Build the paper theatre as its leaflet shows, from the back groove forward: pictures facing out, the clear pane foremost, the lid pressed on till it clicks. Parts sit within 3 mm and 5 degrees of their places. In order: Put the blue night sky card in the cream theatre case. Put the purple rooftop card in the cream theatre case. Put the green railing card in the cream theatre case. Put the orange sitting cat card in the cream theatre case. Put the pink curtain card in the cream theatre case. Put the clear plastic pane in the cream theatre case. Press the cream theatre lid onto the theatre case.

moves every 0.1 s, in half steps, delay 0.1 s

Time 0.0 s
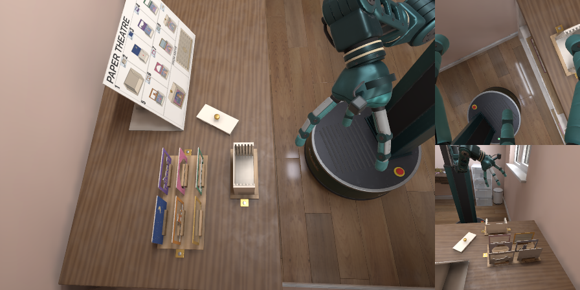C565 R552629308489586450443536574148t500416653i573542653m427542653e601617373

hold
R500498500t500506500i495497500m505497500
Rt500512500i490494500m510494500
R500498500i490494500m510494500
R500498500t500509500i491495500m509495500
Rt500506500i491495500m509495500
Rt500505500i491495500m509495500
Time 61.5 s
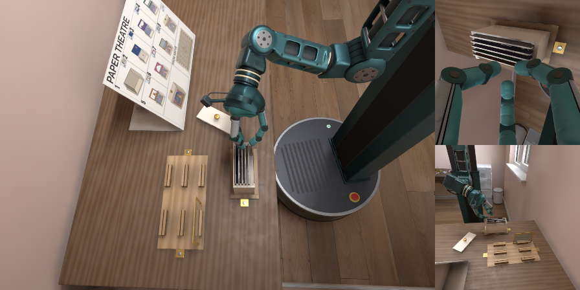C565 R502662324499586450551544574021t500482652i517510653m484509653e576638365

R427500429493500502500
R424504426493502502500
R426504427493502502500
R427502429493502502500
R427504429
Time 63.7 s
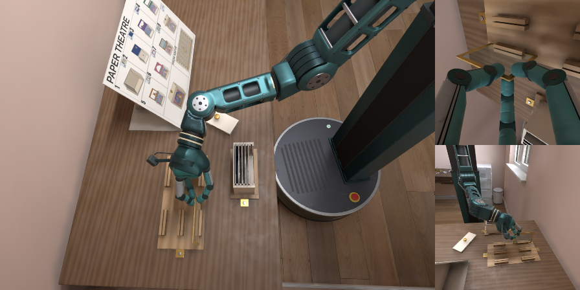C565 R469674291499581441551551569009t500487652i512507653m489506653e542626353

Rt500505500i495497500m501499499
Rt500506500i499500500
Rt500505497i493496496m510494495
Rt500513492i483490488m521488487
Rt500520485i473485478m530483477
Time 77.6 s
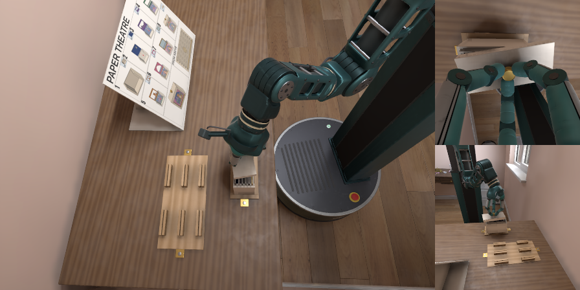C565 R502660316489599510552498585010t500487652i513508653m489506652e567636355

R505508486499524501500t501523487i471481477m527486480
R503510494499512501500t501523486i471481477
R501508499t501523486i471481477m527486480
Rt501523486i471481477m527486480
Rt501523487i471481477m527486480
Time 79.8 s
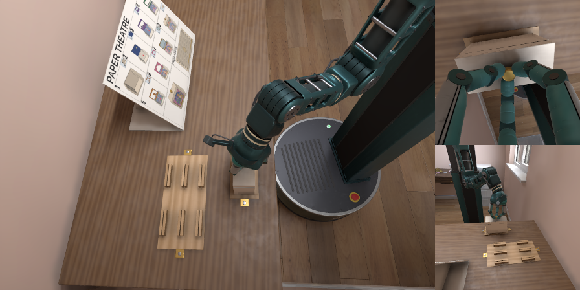C565 R503668313490599510564499577010t500487652i513508653m489506652e570636355

R499518501t501523486i471480477m527486480
R501520501t501523487i471480478m527486481
R501520501t500523486i470483478m527485480
R501522501
R501524501
R501526501
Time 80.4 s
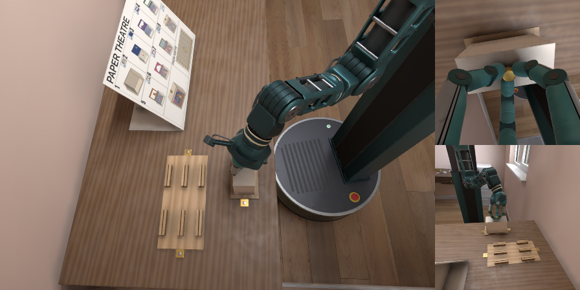C565 R503668313489599510564500577010t500488652i513508653m489506651e570636355

R501528501
R496502499500500500500
hold
hold
hold
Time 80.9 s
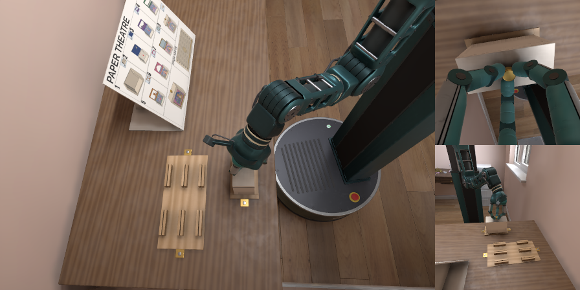C565 R502668313488599509564500577010t500488652i514508653m489506651e570637355

hold
hold
hold
R499500499
hold
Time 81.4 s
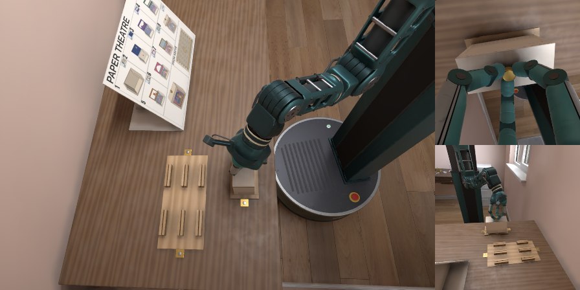C565 R502668313489599509564500577010t500488652i513508653m489506651e570637355

R499502499
hold
R500500500
hold
hold
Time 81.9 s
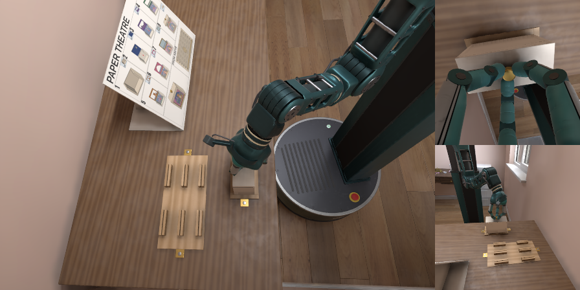C565 R502668313489599509564500577010t500488652i513508653m489506651e570637355

hold
Rt500522487i471484479m526485481
R499502499t500511495i485491492m513492492
R499504499t500499500i499500500m501500500
R499504499i501500500m499500500
Rt500498500i501501500m499501500
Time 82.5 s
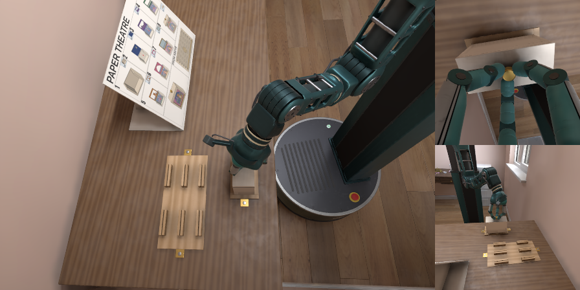C565 R502668313489599509564500577012t500487652i514508653m488507652e570636355

Rt500498499i501501499m499501499
Rt500497499i502501499m497502500
Rt500491500i507504499m491505501
Rt500488500i510506499m486508501
Rt500490501i507504500m485509501
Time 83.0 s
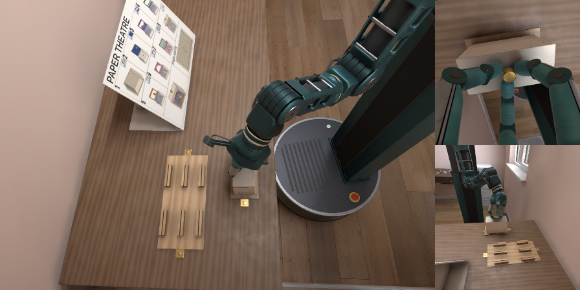C565 R502668313489599509564500577020t500482652i518510653m486508651e570637355

Rm485509501
Rm487507502
Rt500498500m489506503
hold
Rt500499500i498499500m493504503
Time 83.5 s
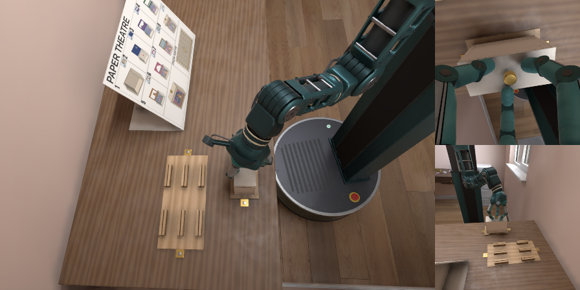C565 R502668313488599509564500577040t500473652i525514652m474515650e570636355

R500492500t500504499i494497498m502499501
R500474500t500509497i489494495m508495498
R500464500496500504500t500511496i487492494m514492495
R501466501489498511500t500496501i505503502m501499501
R503472503483498517500
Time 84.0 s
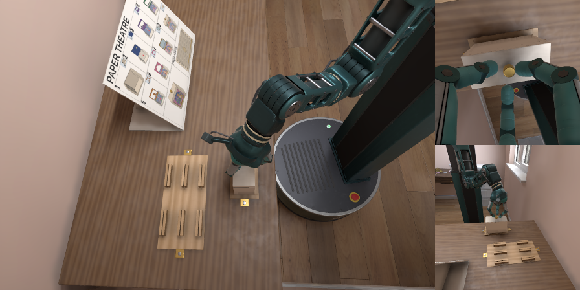C565 R502663313488599508563502577025t500479650i515509649m479512650e569636355

R503474503479498521500
R503476503478498523500
R501476501478498523500
R501474501479498524500
R501474501479498524500
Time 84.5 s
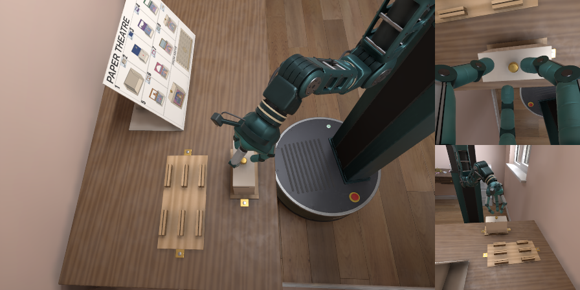C565 R502656313469594489559528576040t500472652i524514653m476514652e580638362

R503474503479498521500
R503476503479498521500
R501480501482498519500
R500484500486498514500
R499490501492498509500
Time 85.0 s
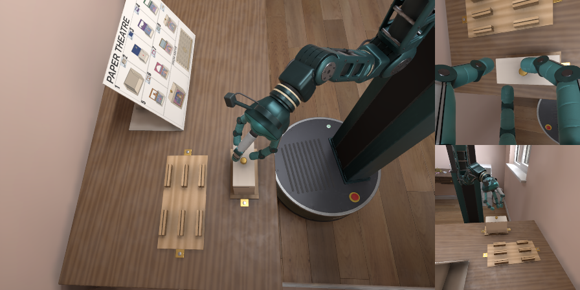C565 R502649313451582471549554569040t500472652i524514653m476514652e593638369

R500498500
hold
hold
hold
hold
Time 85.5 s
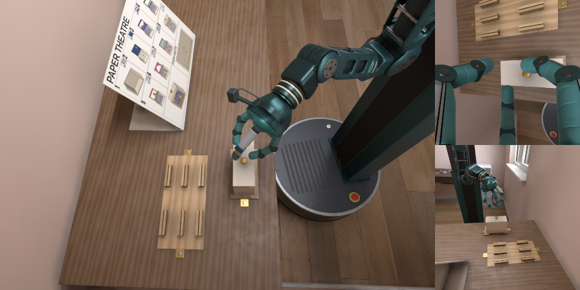C565 R502647313448579468547558567040t500472652i524514653m476514652e595637369

hold
hold
hold
hold
hold
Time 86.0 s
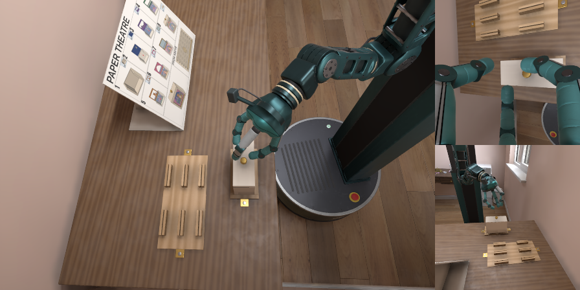C565 R502647313448579468547558567040t500472652i524514653m476514652e595637369

done
